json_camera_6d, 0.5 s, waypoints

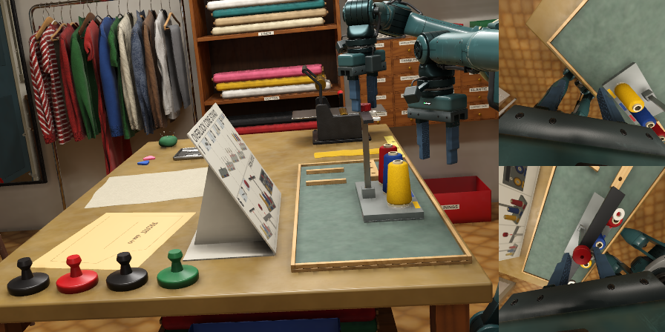R 267 -143 1419, 9 97 24, 80 -22 55, 42. L 370 -21 1199, 10 97 23, -50 -15 85, 60. Base. Camera 476, -10 -97 -24
{"right": {"position": [0.267, -0.143, 1.419], "rotation": [-0.588, -0.142, 0.797, 0.804, -0.218, 0.554], "gripper": 0.042}, "left": {"position": [0.370, -0.021, 1.199], "rotation": [-0.859, 0.199, -0.471, -0.502, -0.152, 0.851], "gripper": 0.060}, "base": [0.000, 0.000, 0.000]}

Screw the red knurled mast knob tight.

{"right": {"position": [0.267, -0.143, 1.418], "rotation": [-0.995, 0.099, 0.007, -0.017, -0.238, 0.971], "gripper": 0.042}, "left": {"position": [0.370, -0.021, 1.199], "rotation": [-0.859, 0.199, -0.471, -0.502, -0.152, 0.851], "gripper": 0.060}, "base": [0.000, 0.000, 0.000]}
